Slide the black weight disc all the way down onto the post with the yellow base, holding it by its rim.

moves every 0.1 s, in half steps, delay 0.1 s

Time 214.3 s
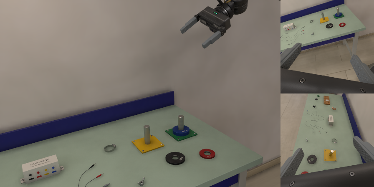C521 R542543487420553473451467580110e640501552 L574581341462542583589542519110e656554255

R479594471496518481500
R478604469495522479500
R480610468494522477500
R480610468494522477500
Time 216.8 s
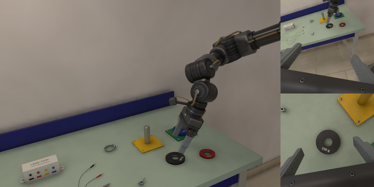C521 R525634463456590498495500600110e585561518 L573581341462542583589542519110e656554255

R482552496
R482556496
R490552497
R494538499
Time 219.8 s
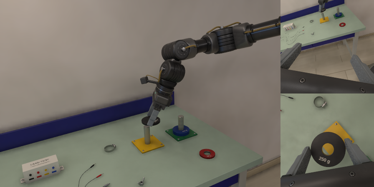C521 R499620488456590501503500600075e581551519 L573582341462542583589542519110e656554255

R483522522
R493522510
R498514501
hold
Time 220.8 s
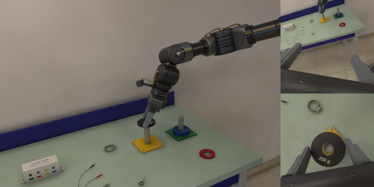C521 R495625492456590502504500600075e581552518 L573582341462542583589542519110e656554255

R502516499
R500516500
R502520499
R502524499
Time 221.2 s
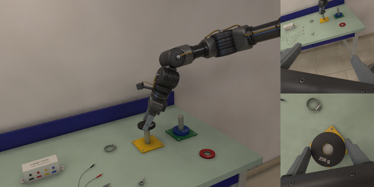C521 R495628492456590502503500600075e581554517 L573581341462542583589542519110e656554255

R501542502
R500558500
R502570499
R502566499
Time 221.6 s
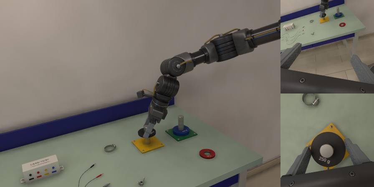C521 R495638492456590502503500600075e581558515 L573581341462542583589542519110e656554255

R500550500
R501530502
R502512499
R502506499
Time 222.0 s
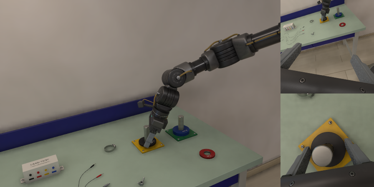C521 R495648492456590502503500600075e581563511 L573582341462542583589542519110e656553255

hold
hold
R500502500500502500513
hold
hold
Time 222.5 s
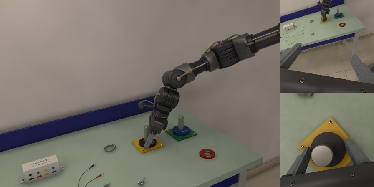C521 R495648492456590502504500600080e581563511 L573581341462542583589542519110e656553255

hold
R501498502
R501484502
R503464500500500500508
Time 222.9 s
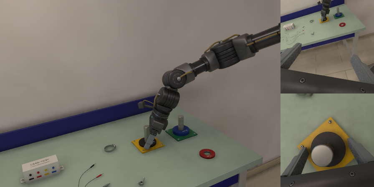C521 R496648492456590502504500600088e581563511 L573582341462542583589542519110e656554255

R504436499
R510416497500498503508
R522402499
R533402501501500504507
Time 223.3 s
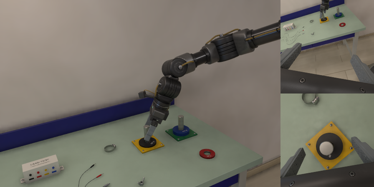C521 R497635492455589502504500600104e582558516 L573582341462542583589542519110e656554255

R539412499501500504500
R542430497501500504500
R536454499
R529470499498500501500
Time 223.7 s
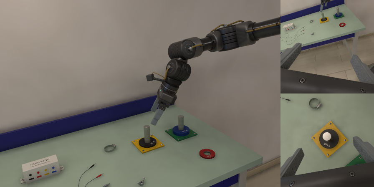C521 R505618491452588502504499600110e587550526 L573581341462542583589542519110e656554255

R514486500
hold
R500500500
hold
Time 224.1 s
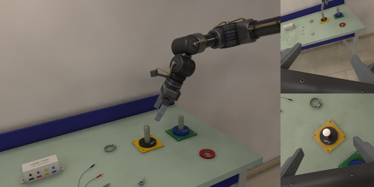C521 R507615492451587502504500600110e589548528 L573581341462542583589542519110e656554255

hold
hold
hold
hold
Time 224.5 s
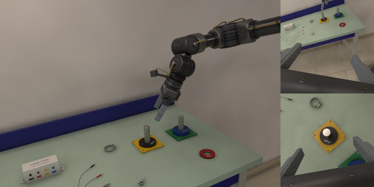C521 R507615491452587502504500600110e589548528 L573581341462542583589542519110e656554255

hold
hold
hold
hold
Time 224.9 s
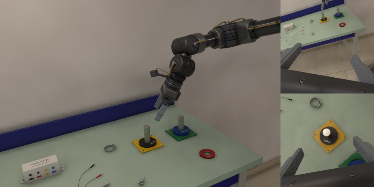C521 R507615491452587502504500600110e589548528 L573581341462542583589542519110e656554255

done
